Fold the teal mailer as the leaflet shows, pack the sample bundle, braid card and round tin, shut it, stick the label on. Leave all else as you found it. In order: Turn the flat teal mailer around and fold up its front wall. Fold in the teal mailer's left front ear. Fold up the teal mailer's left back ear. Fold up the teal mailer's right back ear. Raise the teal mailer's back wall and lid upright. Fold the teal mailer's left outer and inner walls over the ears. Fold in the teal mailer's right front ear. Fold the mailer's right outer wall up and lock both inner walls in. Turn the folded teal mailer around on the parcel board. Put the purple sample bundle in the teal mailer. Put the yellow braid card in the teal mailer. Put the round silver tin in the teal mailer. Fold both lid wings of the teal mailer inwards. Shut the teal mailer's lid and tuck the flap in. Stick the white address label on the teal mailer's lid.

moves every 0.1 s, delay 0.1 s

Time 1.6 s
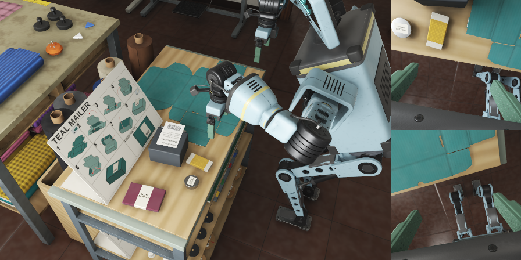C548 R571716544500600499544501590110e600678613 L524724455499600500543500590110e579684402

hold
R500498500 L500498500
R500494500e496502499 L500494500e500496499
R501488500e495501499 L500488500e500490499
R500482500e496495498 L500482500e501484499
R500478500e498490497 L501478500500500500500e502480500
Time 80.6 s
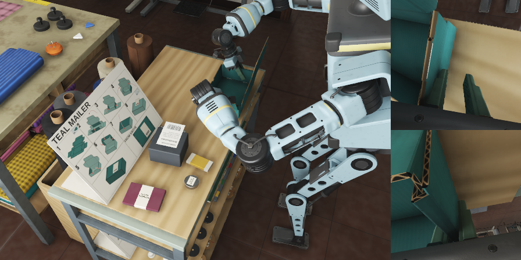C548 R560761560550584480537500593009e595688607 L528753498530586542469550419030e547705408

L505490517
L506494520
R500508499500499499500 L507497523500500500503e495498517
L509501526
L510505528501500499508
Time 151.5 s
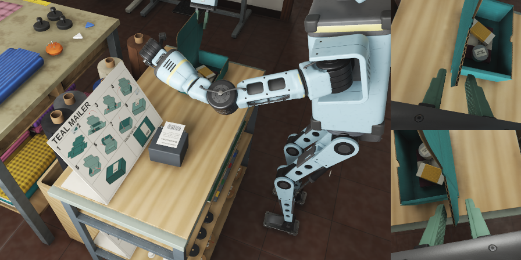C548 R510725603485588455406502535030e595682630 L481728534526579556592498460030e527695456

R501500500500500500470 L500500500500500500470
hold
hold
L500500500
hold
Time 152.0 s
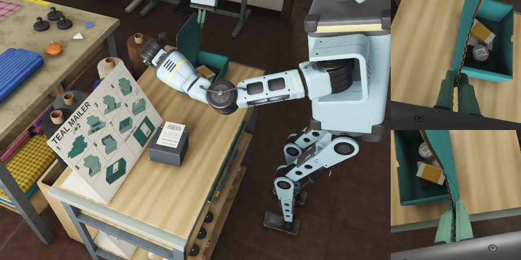C548 R510725603485588455406502535003e596682630 L481728534526579556592498460003e527695456

hold
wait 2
R503500498501508502500 L504500499501492502500
R506500497501516503500 L508501497502485504500e506512465
R509500495501518504500 L511501497502483504500e508512463
R509500495501518504500e523500518 L511501497502483503500
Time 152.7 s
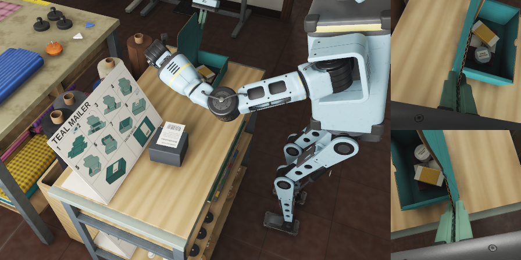C548 R511725603477588459411499546003e600683634 L483728534517579559596502471002e528697449

R508501495500518504500e520499515 L510502498503482502500
R507500495500518504500e517500512 L510502499503482502500
R507501494499518504500e514501510 L510502499503483503500
R506501494499518504500 L510502500503483503500
R506501493499517504500 L510502500503483502500
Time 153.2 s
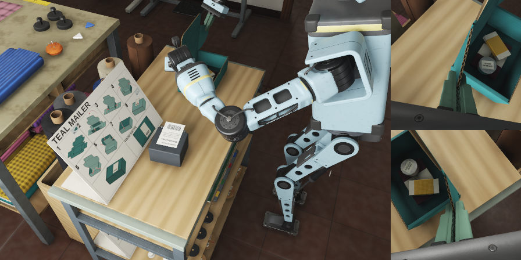C548 R516725600458586472433491574003e611683642 L488729533490576564600509505002e534703433

R505501493499517504500 L510502501503483502500
R505501493499517504500 L510503502504483502500
R505502493498518504500 L510503502504484502500
R504502492498518504500 L509503503504484502500
R504502493498517505500 L509503504504483502500
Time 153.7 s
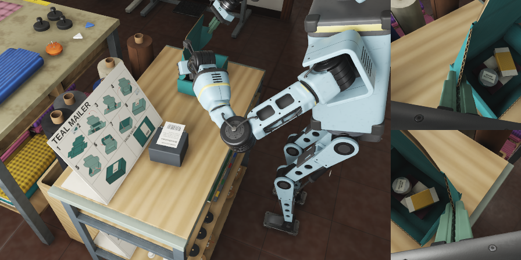C548 R519726597444582487462488592003e615685644 L494730533466571562592511538002e538708428

R503502492498517505500 L509503504505484502500
R502502492498517505500 L508503504505484502500
R502503492497517504500 L508504505505484502500
R502503492497517504500 L507504506505484502500e508517515
R502503493497516505500 L507503506506484501500e508516516
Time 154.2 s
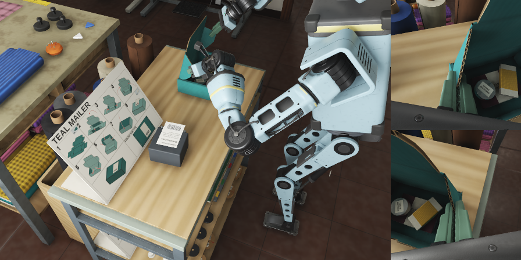C548 R521727593435576506497490599003e614690642 L498731534443563552573510567002e543718433

R501503492497516505500 L507503506506484501500
R501504492496517505500e488511488 L506504506506484501500
R500503492496517505500 L506504506506484501500
R500503493496516505500 L506504507506484501500
R500504493497515506500 L506504507507486502500
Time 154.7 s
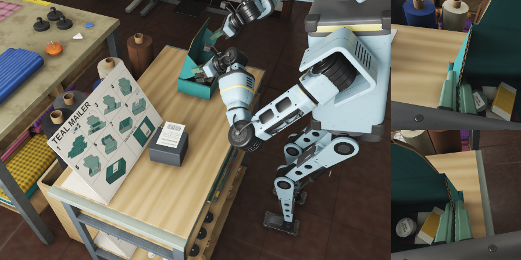C548 R522728589432570524530497595003e608697636 L502732537427556538548503588002e548727444

R503506494499510509500 L506506504507490506500
R506509495503505511500 L506509501507496510500
R507511495505501513500 L506511499506499513500
R508512495506500514500e508513499 L506512498506500514500e513509486
R508512496506500513500 L506512499506501514500e512507487
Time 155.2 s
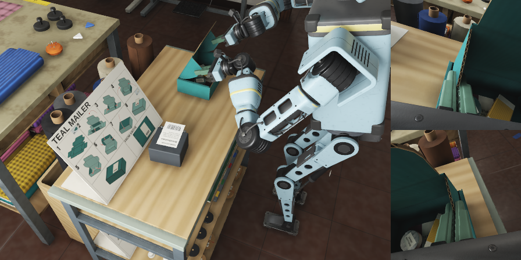C548 R525732586425555536545503589003e608705631 L505736538414540531533496594002e556735447

R507512497506499513500 L505512499505502514500e512507488
R506511498508496510500 L504511498502505513500e508503485
R505510499509493506500 L502510497499507511500e503498483
R503506500506494503500 L501506498498505507500
hold
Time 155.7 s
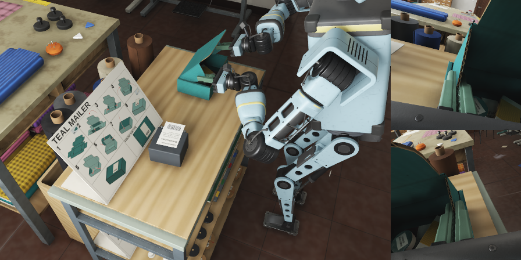C548 R529737585413532538540500592003e612710632 L507741536409515538539499592002e561737439

hold
hold
R499501499500500500516
hold
hold
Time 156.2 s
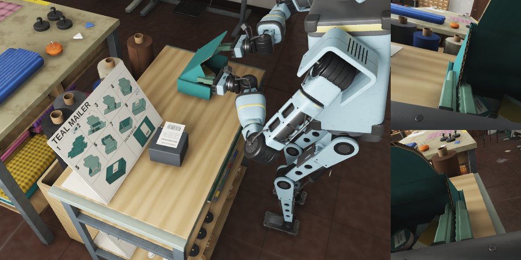C548 R529738585412530537538500592011e613710632 L507742536409514539540501592002e561737438

hold
R506498499
R518494494
R526491490
R527491489e503503500
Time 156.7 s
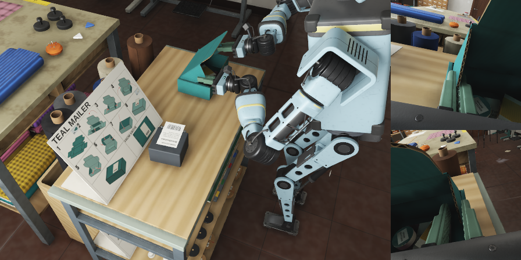C548 R532736584412531537538499592019e614711632 L507742536409514540540501592002e561736438

R520487484503497498503
R510481475508492496500
R503477469511489495507
R499476469512488494500e474485490
R497474471512487494504e473480491
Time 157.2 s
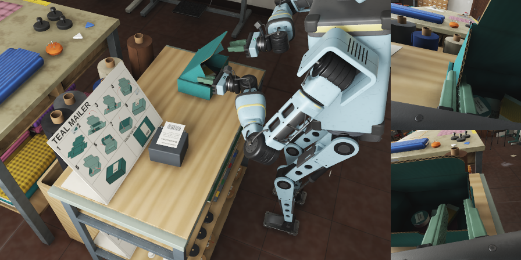C548 R541728572410532530528488595026e610710630 L507742536409514540540501592002e561736438

R494473474512487494500e476478492
R491472478512488494504e478475494
R488471482512488494500
R485473487512487493504
R482475492512487493500
